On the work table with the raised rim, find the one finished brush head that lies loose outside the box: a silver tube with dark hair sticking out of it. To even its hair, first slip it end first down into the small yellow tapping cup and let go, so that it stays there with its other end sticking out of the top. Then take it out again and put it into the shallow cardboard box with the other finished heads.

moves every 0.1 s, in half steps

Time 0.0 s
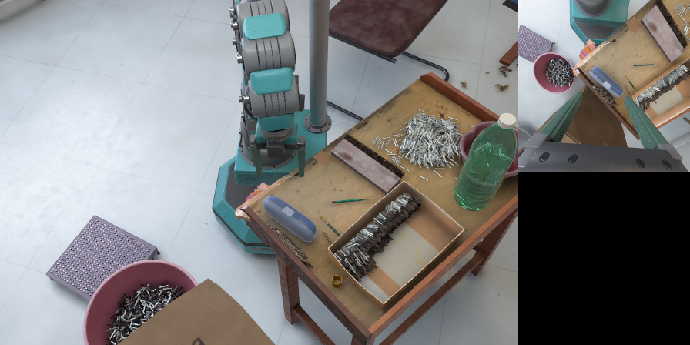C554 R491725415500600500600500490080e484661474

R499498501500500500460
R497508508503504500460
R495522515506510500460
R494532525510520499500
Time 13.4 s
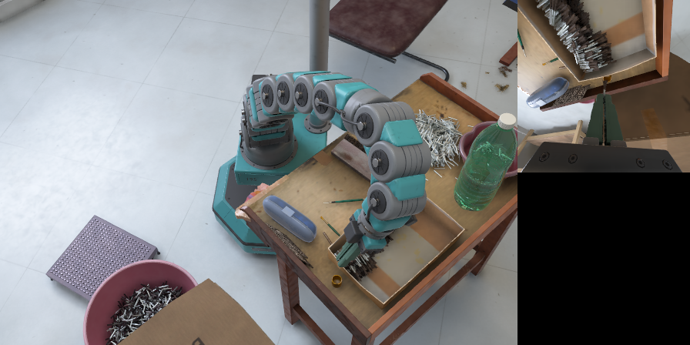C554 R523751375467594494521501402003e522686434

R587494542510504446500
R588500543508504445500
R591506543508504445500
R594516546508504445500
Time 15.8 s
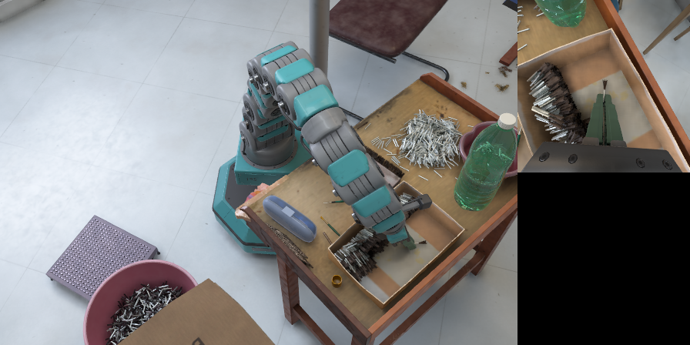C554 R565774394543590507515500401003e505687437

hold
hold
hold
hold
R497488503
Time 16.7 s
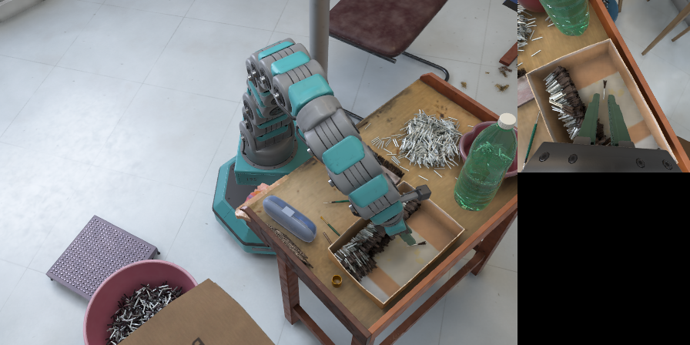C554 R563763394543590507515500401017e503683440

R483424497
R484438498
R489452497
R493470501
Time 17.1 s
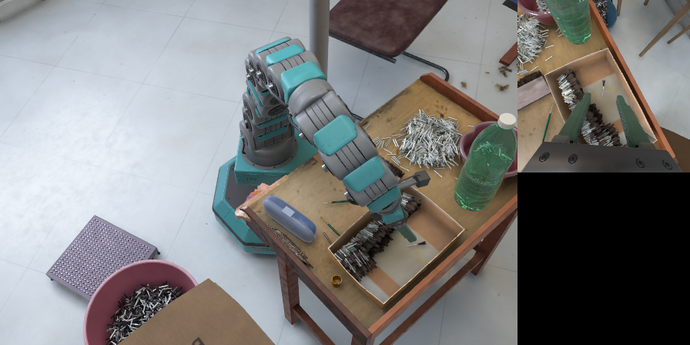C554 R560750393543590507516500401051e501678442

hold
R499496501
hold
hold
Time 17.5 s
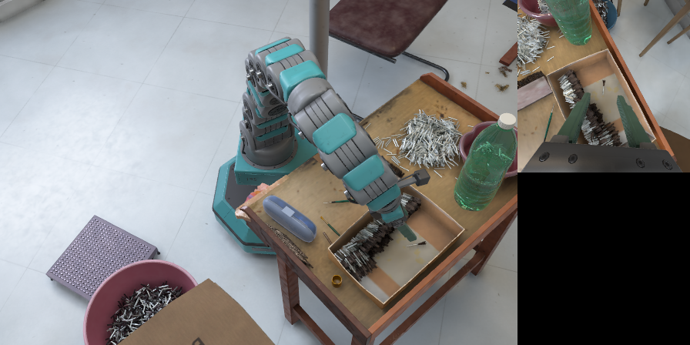C554 R560750393543590507516500401051e500678442

hold
hold
hold
hold
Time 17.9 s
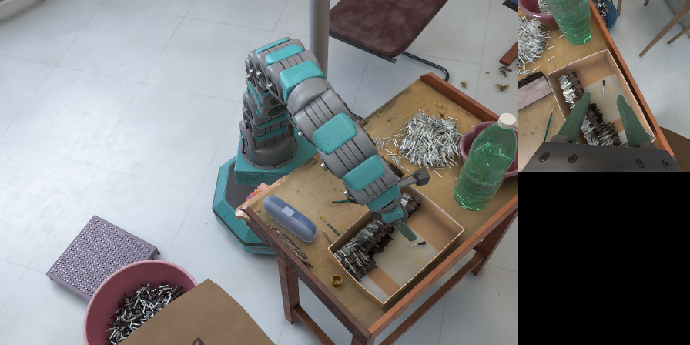C554 R560750393543590507516500401051e500678442

done
